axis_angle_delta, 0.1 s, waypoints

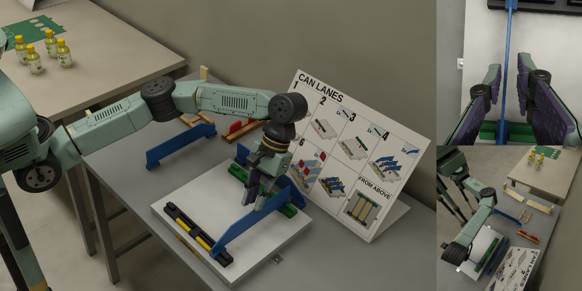R 577 -434 131, -38 -2 -93, -7 100 0, 18. Base. Camera -15 -959 966, 51 57 -64, 75 -66 1

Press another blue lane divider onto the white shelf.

position: 2.5 1.6 1.5; rotation: 0.00 0.08 1.00 12.6; gripper: 3.0
base: 0.0 0.0 0.0
